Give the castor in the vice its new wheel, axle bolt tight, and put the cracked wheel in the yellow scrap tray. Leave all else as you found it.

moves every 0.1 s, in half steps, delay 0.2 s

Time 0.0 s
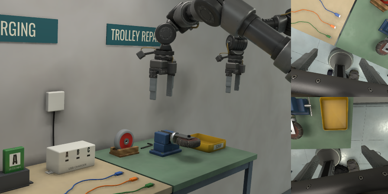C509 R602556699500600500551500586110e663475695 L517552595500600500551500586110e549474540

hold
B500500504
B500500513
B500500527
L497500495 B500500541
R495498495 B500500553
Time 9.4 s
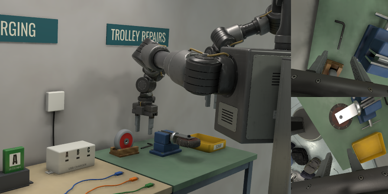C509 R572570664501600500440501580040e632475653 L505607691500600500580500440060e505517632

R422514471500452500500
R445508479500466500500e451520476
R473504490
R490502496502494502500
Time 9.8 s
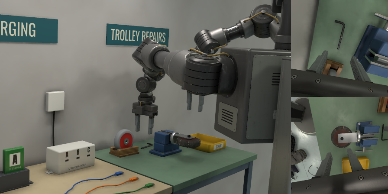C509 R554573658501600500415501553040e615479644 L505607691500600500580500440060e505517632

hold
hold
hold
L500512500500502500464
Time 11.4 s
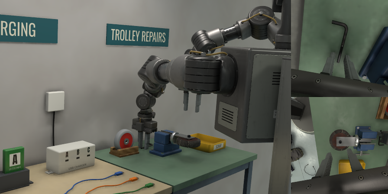C509 R552574657500600500413500549040e612481643 L505626693500600500579500439024e511533635

hold
hold
hold
L498502500
hold
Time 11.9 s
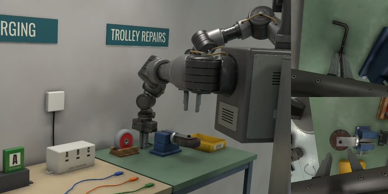C509 R552574657500600500413500549040e612481643 L505626693500600500579500439006e511533635

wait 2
L498492500
L498478500
L500452498500498498500
L505430493497496491500
L513410480493492479500
L522402465490488464500
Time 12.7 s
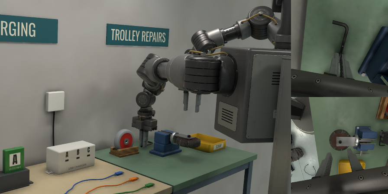C509 R552574657500600500413500549040e612481643 L505622693500600500579500439006e509530634

L528398452485484453500
L529396444481480444500e443448466
L531400434477478440500e436456459
L528412426475478439500e427462448
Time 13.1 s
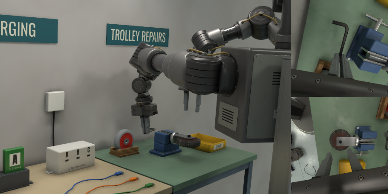C509 R552574657500600500413500549040e612481643 L508605687519598496582482445006e500520630

L525436409473480439500e412486433
L517462395471484441500e402512427
L517478385471484443500
L519486382469486442500
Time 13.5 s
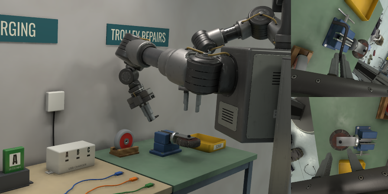C509 R552574657500600500413500549040e612481643 L513590676551585489576449459006e487513621

L525486381467488442500
L531486383465490442500
L546480394465490444500
L558476404464492446500
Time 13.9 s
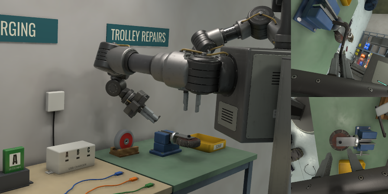C509 R552574657500600500413500549040e612481643 L517585653582554481551416481006e469522604

L573474425468496450500
L579478448473498455500
L580492481481498469500
L576510508487498480500
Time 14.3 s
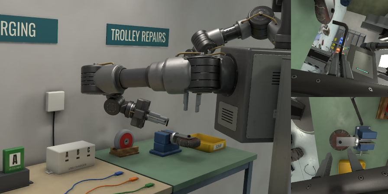C509 R552574657500600500413500549040e612481643 L527581635596518477519402504006e460541587

L569524527
L560532532
L542532527
L526530516
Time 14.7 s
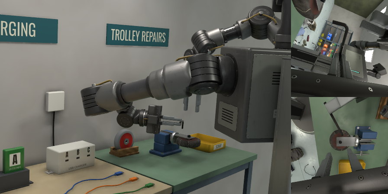C509 R552574657500600500413500549040e612481643 L542581634597500477504401513006e464557586

L511522506
L504514501
L500506500
hold
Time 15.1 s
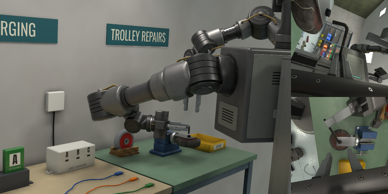C509 R552574657500600500413500549040e612481643 L548586638597500477503401513006e468561591

hold
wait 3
L502500502
L503500507
L504500511
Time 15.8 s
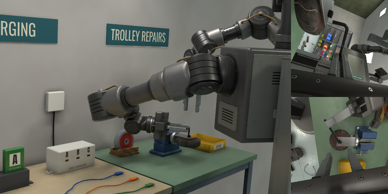C509 R552574657500600500413500549040e612481643 L548588638597500477503401513006e468561591

L504500513498500498500
L504502511
L503502507
L502504502
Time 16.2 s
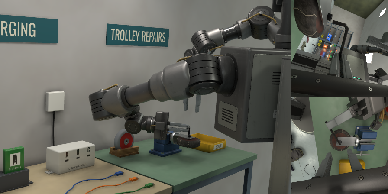C509 R552574657500600500413500549040e612481643 L548588640597500477503401513006e469561593

L500504500
L500504500
L500504500
L502504500
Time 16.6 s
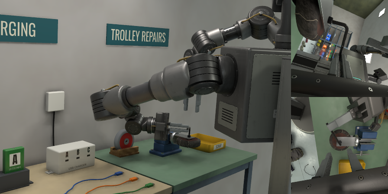C509 R552574657500600500413500549040e612481643 L548589641597499477502401514006e470561594

hold
L502502502
hold
L502504500504500501500
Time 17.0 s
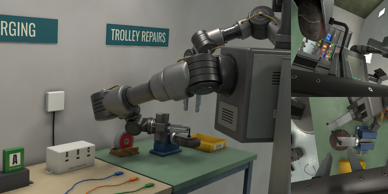C509 R552574657500600500413500549040e612481643 L549589641597499477502401514006e470561594

L500508498510500500500
L501512496514500498500
L499512496515500496500
L499512496513500496500
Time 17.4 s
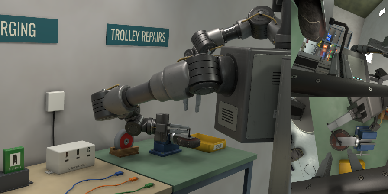C509 R552574657500600500413500549040e612481643 L549590641597500477502401512006e470561594

L499512496512500498500
L500508498508500499500
hold
hold
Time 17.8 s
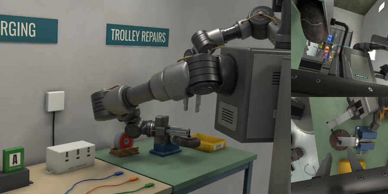C509 R552574657500600500413500549040e612481643 L548592640597499477500400503006e470561594

hold
L506502499500494500500e492508476
L511502498500486500500e487528453
L516502499500474500500e482548426
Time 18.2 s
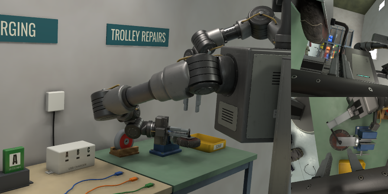C509 R552574657500600500413500549040e612481643 L548592640597500477500400500006e470561594

L520500499498468500500
L522500500498464500500
L526502500498464500500
L530502501500464500500
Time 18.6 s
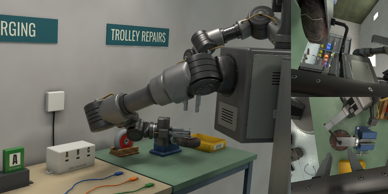C509 R552574657500600500413500549040e612481643 L551593639600500494500400500006e467568582

L532502503500464502500
L532502505498464502500
L529502507498466500500
L529502509498466500500
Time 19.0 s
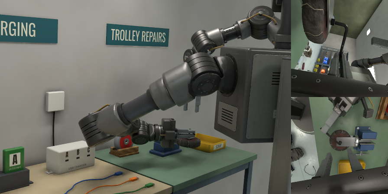C509 R552574657500600500413500549040e612481643 L555593640598500518500400500006e466576567

L527502508500468500500
L519502507500476500500
L512500504498488500500
L502500500498500500500
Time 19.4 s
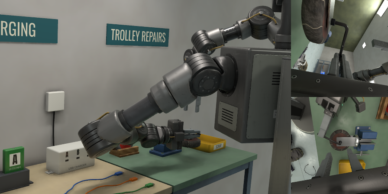C509 R552574657500600500413500549040e612481643 L560593641592500540500400499006e468581556

L498500498498508500500
L496500497
hold
hold
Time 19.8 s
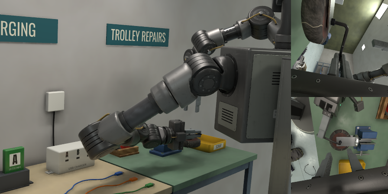C509 R552574657500600500413500549040e612481643 L560593641592500540500400500006e468582555

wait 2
L500502500
L500500500
L500500500500500502500
L500498500502500502500
L500498498504500503500
L500496498506500501500
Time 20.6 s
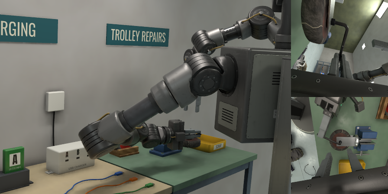C509 R552574657500600500413500549040e612481643 L560593641592500539500400500006e468582556

L500492498
L500490498504500501500
L500490498
L500492500
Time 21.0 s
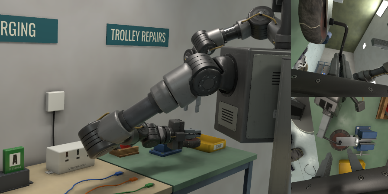C509 R552574657500600500413500549040e612481643 L560592641592500539501400498006e468581556

hold
hold
hold
R500500500500538500500 L500496498
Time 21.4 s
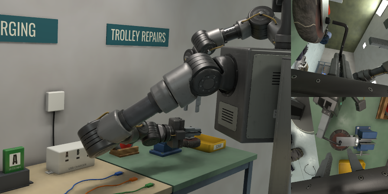C509 R552574657500600500413500549040e612481643 L560590641592500539501400497006e467581556

R500500500500578500500 L501488496
R502500500498602500500 L496478487
R502500500498606500500 L490472472
R502500500500606500500 L481468454
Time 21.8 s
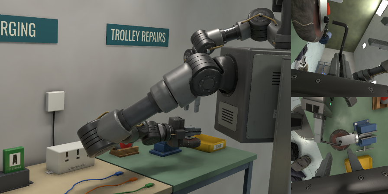C509 R552574657500600500432500573040e612482644 L560589640592500539501400497006e467580555

R500500498500606500500e500520512 L475466441
R500500498500606500500 L463470441501502506500
R500500500500600500482 L449478451504502515500
R500514500500568500500e499518508 L426492472505502529500
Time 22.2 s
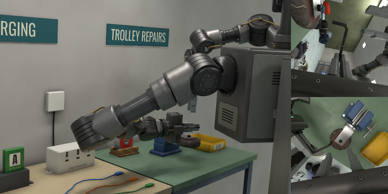C509 R552574657500600500494500600040e613487648 L556583631592500539502400497006e463575548

R500530502 L410504492508504540500
R500558502 L404510517510506550500
R499578504 L408514540509508554500
R499590506500500500500 L420514568509510556500
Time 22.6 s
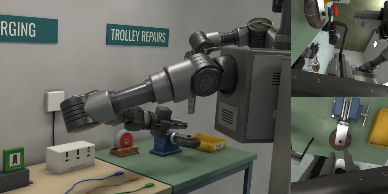C509 R552576657500600500533500595022e612491650 L544582626591514538518402494006e455559541

R499588506 L431514590509512556500
R499574504 L437512603509514558500e509488631
R502556502 L438510605507516558500e515472642
R500536500 L447508605505518558500e525458648
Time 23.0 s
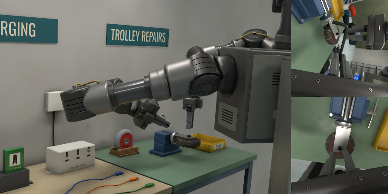C509 R552594658500600500533500594022e610502653 L526585640582547534554417484006e453553551

R500522500 L457508604503520557500e533438649
L477508606501522555500e543416649
R502502500 L493510606499524555500e557396649
L504518602499526555500e572392641
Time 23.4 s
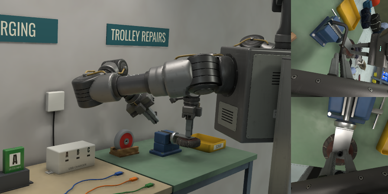C509 R551600658500600500533500595022e609508654 L517586657566569528575438475006e457546578

L501530595497526554500e588400634
L487554583496528552500e600420620
L470576572494528552500e608450609
L460594562492530549500
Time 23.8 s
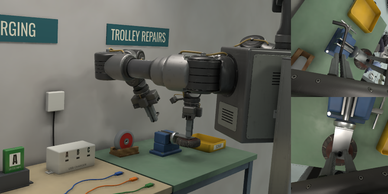C509 R552600658500600500533500594022e609508654 L516590678540590516586469460006e469527605

L458598556490530547500
L464600547489526541500
L474596536491520533500
L484584522495512519500
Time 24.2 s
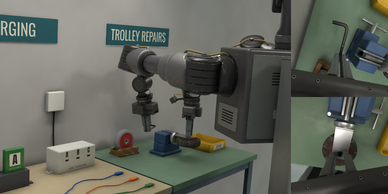C509 R552600658500600500533500595022e609508654 L509604688516598506584490447006e491522624

L494572509498508510500
L498556500
L500538500
L500522500
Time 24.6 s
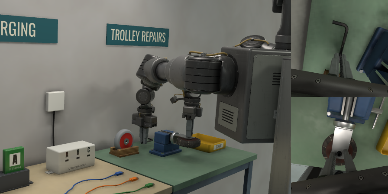C509 R552600658500600500533500595022e609508654 L505621693501600501579500439006e508532634

L504514501500500500520
hold
L502502500
hold
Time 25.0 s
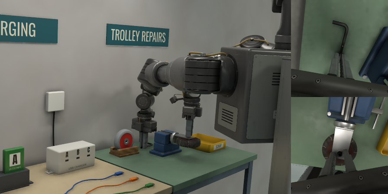C509 R552600658500600500533500595022e609508654 L505626693501600501579500439006e510536634

hold
hold
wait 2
R500502500
R500504500500500500478
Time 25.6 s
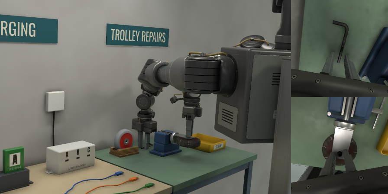C509 R552600658500600500533500595022e609508654 L505626693501600501579500439026e511536634

L500494500
L500486500
L500470500
R500502500500492500500 L500456500500500500534
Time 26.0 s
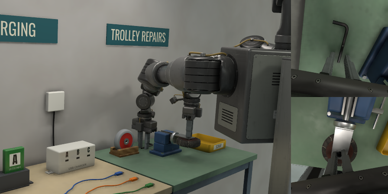C509 R552601658500600500533500595012e609508654 L505625693501600501579500439026e511536634

R500502500500454500500e493482491 L500434498
R500502500500410500500 L500418500
R500502500500382500500e493482491 L500404500e483426493
R500502500500374500500e498498498 L502404500e487422494
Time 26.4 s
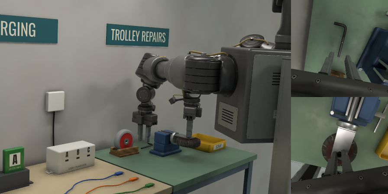C509 R552601658500600500523500597012e609507653 L505618693501600501579500439029e508530634

R500502500500374500500e498504500 L500422500
R500502500500374500500e500502500 L500446500
R500502500500372500500e498498498 L500474500
R500502500500374500500e500500500 L500490500
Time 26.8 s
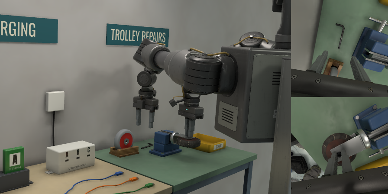C509 R552601658500600499447500585012e608505652 L505600693501600501579500439060e505517632

R500502500500372500500e500502500
R500502500500374500500e500502500 L500500500
R500502502500374500500e500502500
R500502502500374500500e500500500
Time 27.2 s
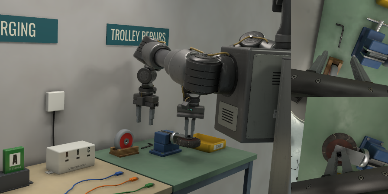C509 R552601658500600500400501508012e608505652 L505597693501600501579500439060e506515632

R500502502500374500500e502502502
R500502502500374500500e500500500
R498502500500374500500e502500500
R498502500500374502500e504500503
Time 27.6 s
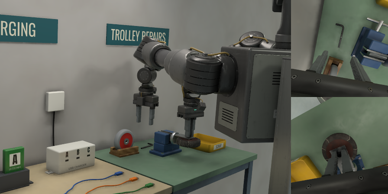C509 R552601658501600500427500432012e608505652 L505597693501600501579500439060e506515632

R498502500500374502500e502502502
R498502500500374500500e500500500
R498502500500372500500e496500497
R498502500500372500500e498502500
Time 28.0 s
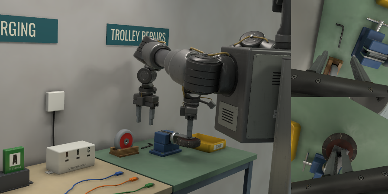C509 R552601658500600500500500400012e608504652 L505597693501600501579500439060e506515632

R498502500500374500500e502504502
R498502500500372500500
R498502500500372500500e495486491
R498502500500380500500
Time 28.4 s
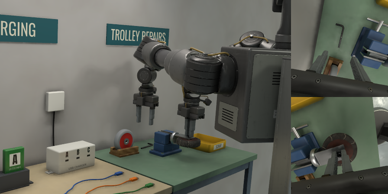C509 R552601658500600500574500433012e608504652 L505597693501600501579500439060e506515632

R498502498500420500500
hold
hold
hold
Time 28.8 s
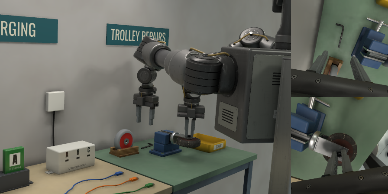C509 R552601658500600501600500493012e607501650 L505597693501600501579500439060e506515632

R500500500500500500500
hold
hold
hold
R500500500500500500510
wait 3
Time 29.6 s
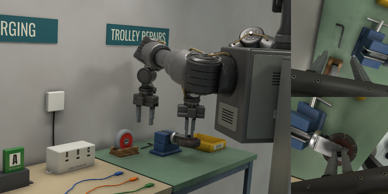C509 R552601658500600500600500495012e607501650 L505597693501600501579500439060e506515632

R500500498498504500500
R500500498498538500500
R500500500500584500500
R500500500500616500500
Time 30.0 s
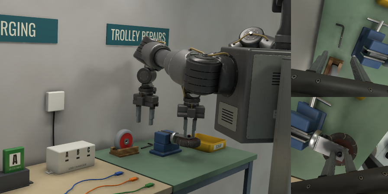C509 R552601658500600500600500493022e607501650 L505597693501600501579500439060e506515632

R500500500500626500500
R502500500500626500500
R502500500500628500500
R500500500500628500500
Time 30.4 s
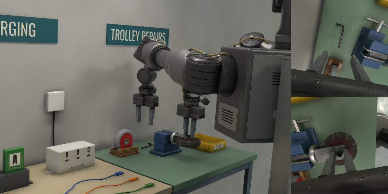C509 R552601658500600500569500428022e609505653 L505597693501600501579500439060e506515632

R500500500500626500500
R500500500500626500500e498514502
R500500500500626498500e498500498
R500500500500628498500e498498498
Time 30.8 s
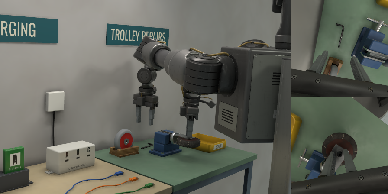C509 R552601658500600500503500400022e610512655 L505597693501600501579500439060e506515632

R500500498500628500500e500500500
R500500498500628500500e500500500
R500500500500626500500e500500500
R500500500500626500500e500500500
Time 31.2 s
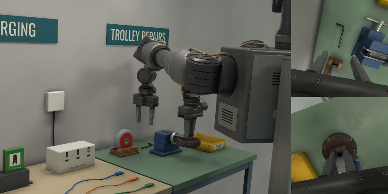C509 R552601658500600500421500439022e610512655 L505597693501600501579500439060e506515632

R500500500500626500500e500500500
R500498500500628500500e498494498
R500498500500628500500
R500500498500628500500e500500500
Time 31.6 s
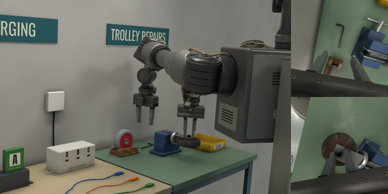C509 R552601658500600500401500517022e610512655 L505597693501600501579500439060e506515632

R502502498500626500500e500498500
R502500500500628500500e496496497
R500498498500626500500e500500500
R500500500500628500500e500500500
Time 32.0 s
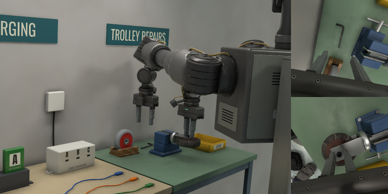C509 R552601658500600500438500579022e610512655 L505597693501600501579500439060e506515632

R500500500500624500478
R500500500500590500500e502508502
R500500500500544500500
hold
